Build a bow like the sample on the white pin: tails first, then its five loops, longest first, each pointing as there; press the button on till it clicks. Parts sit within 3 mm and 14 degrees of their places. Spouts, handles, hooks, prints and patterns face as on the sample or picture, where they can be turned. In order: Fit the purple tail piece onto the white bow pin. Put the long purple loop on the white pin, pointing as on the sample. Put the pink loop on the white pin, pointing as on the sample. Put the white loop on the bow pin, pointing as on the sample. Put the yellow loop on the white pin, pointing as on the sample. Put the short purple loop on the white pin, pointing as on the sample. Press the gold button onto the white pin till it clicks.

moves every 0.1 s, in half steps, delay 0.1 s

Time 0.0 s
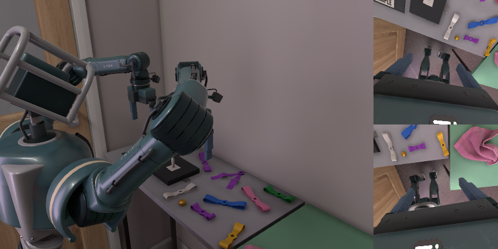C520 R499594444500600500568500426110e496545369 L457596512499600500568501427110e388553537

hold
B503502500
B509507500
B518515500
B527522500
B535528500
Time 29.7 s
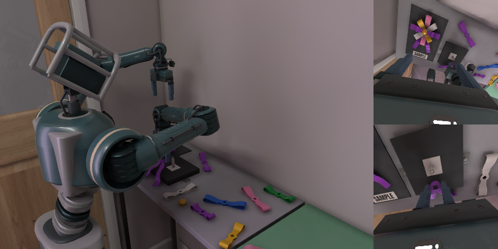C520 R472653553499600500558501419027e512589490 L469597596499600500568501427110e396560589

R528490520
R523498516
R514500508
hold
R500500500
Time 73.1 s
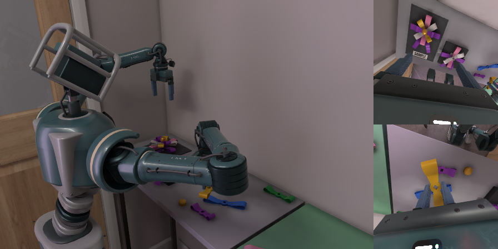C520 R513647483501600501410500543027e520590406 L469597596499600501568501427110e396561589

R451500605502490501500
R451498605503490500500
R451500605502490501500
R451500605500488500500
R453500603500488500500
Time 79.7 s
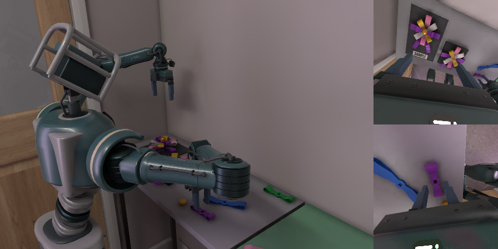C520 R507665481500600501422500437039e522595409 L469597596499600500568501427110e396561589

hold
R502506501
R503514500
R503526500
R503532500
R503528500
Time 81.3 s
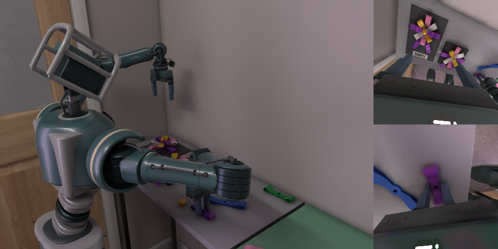C520 R508672481500600501422500438026e523597410 L469597596499600500568501427110e396561589

R500500500500500500496
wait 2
R497486500
R496470502
R497448500e495482493
R499430502500502500500e494474488
R498416509e497468500
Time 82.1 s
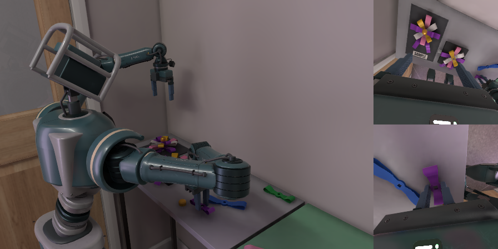C520 R507664481500600501422501438026e522596409 L469597596499600500568501427110e396561589

R492414522
R480434551500502500500
R470462579
R463484596499502502500
R460494604
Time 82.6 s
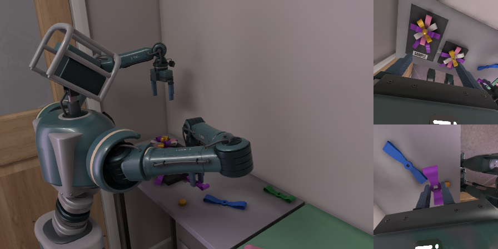C520 R502648493500600501421500439026e525587419 L469597596499600500568501427110e396561589

R460500607502502501500e508476627
R460500607503502500500
R461500605503502500500
R460500604503502500500
R460498607500502500500
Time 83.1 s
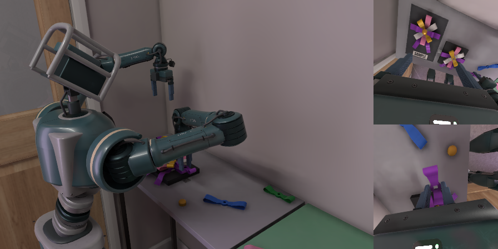C520 R492647521499600501420500440026e527582453 L469597596499600500568501427110e396561589

R460498607500502500500
R461498605
R461500602503502500500e453498590
R466504593503504500500
R472510580
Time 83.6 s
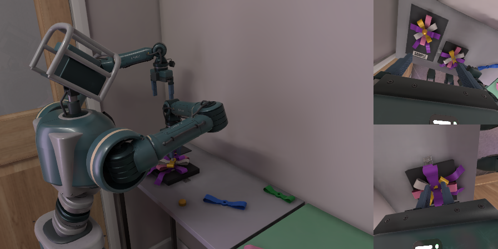C520 R481647549499600500419499442026e517582481 L469597596499600500568501427110e396561589

R484522551
R494528523
R501520506
hold
hold
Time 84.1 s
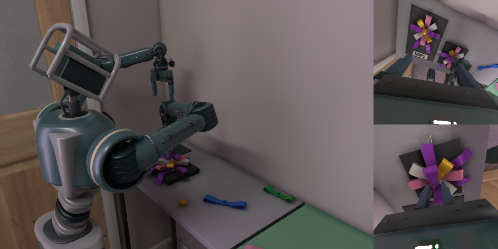C520 R478651558499600501418500443026e510585491 L469597596499600500568501427110e396561589

hold
R503502497
R505504497498500499500
R504508498498498499500
R503510500
R500510500
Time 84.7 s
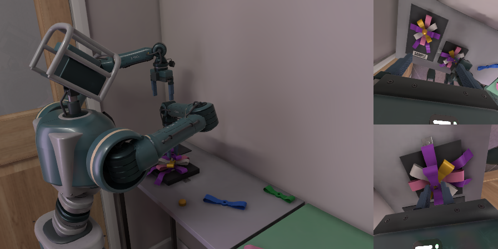C520 R479652558500600500418500442026e510586491 L469597596499600500568501427110e396561589

R500510500
R500510500
R500510500
R500510500
R500510500
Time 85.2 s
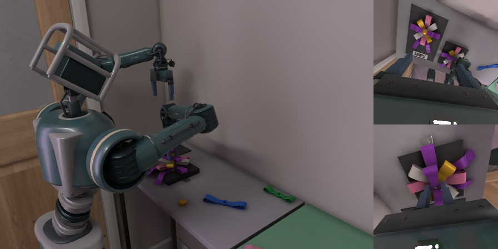C520 R479655558500600500419500442026e510587491 L469597596499600500568501427110e396561589

R500510500
R500510500
hold
R500504500
hold
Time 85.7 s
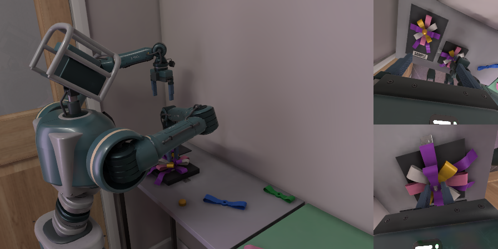C520 R479657558500600500419500442026e510588492 L469597596499600500568501427110e396561589

hold
R500500500
hold
hold
hold
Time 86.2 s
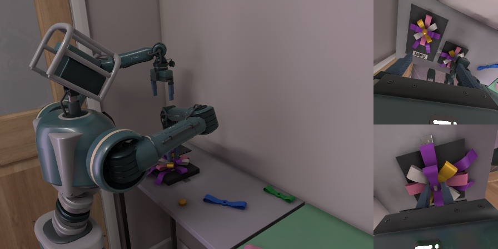C520 R479657558500600500419500442026e510588492 L469597596499600500568501427110e396561589

hold
hold
R500500500500500500513
hold
hold
hold
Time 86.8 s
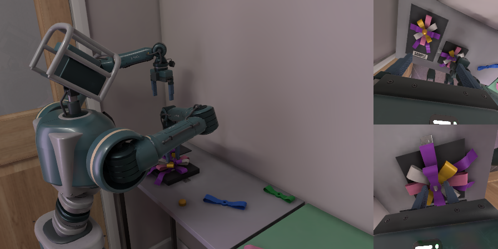C520 R479657558500600500419500442039e510588492 L469597596499600500568501427110e396561589

R500492500
R499480502500498500500
R498464496500496500500
R500452487500494500500
R506456464500490500500
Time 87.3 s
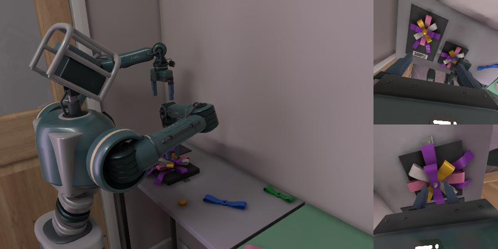C520 R478652557500600500420500440039e510586491 L469597597499600500568501427110e396561589

R510478434500488500500
R516496407500488500500
R517506396500486500500
R520506393500486500500
R518506391499486502500
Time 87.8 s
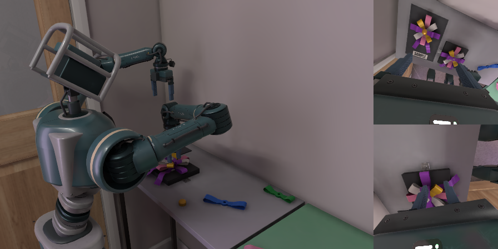C520 R482648536500600501427501432039e520582476 L469597596499600500568501427110e396561589

R518506391499486502500
R518508391497486500500e525498399
R518512391497486500500
R517518396498484499500
R516536413498484499500
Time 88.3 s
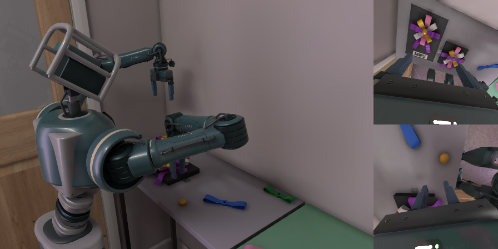C520 R486650508500600501436501423039e527582449 L469597596499600500568501427110e396561589

R512558438499484502500
R507564462499486502500
R501552483498490499500
R501532496498494499500
hold
